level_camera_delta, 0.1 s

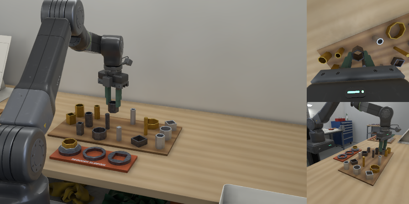R -137 585 1454, 0 100 0, 84 0 -53, 35. Base. Camera 1476, 1 37 93, 100 -3 0

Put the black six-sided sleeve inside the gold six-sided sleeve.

R482470464500495500490 B500500500
